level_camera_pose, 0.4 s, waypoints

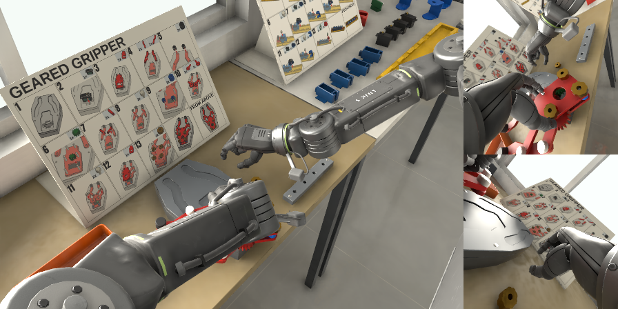R 12 654 610, -44 89 16, -86 -46 20, 16, tips 12 20 105, 12 59 106, 5 36 62, -8 33 55, -18 33 50. L 15 616 426, -3 100 3, 19 4 -98, 55, tips 13 -5 104, 20 -72 105, 5 -71 105, -8 -36 47, -18 -35 43. Base. Camera 701, 1 72 69, 100 -1 0
R503663403456589516414454520016t500500500i500500500m500500500r500500500l500500500 L504654356497600503519504402055t500500500i500500500m500500500r500500500l500500500 B500500500

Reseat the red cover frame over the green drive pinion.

R502663401445582516420443519015m499500500l500500499 L503653359508600503506503400039t501483499i499509499m500508499r500501501l501501501
